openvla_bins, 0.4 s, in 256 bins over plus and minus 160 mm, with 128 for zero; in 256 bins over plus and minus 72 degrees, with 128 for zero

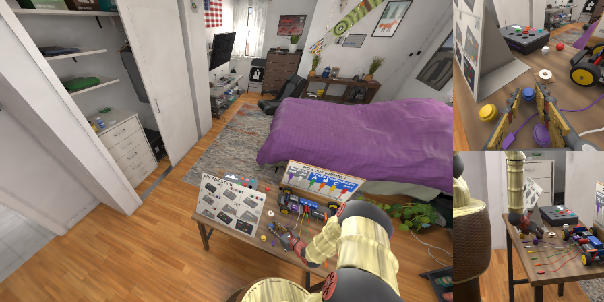R 290 476 952, -34 -4 94, 90 -28 32, 33. Base. Camera 1020, 0 -76 -65

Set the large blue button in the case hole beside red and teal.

122 76 138 128 126 126 54 128 128 128
